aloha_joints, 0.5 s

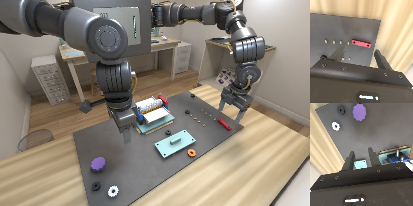R joints 103 18 -113 88 -72 13 70, 568 -165 141, 0 -1 -100, -100 0 0, 40. L joints 99 24 -126 68 -62 19 41, 631 299 78, 0 0 -100, 99 -10 0, 82. Torso joints 770. Base. Camera 880 -238 497, -69 41 -59, 50 87 1
[1.722, 0.412, -2.192, 1.194, -1.087, 0.328, 0.716, 0.75, 1.803, 0.310, -1.968, 1.536, -1.259, 0.231, 1.221, 0.37, 0.770, 0.000, 0.000, 0.000]

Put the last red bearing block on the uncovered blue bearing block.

[1.626, 0.389, -2.199, 1.119, -1.030, 0.299, 0.686, 0.75, 1.803, 0.311, -1.967, 1.539, -1.259, 0.230, 1.223, 0.37, 0.770, 0.000, 0.000, 0.000]
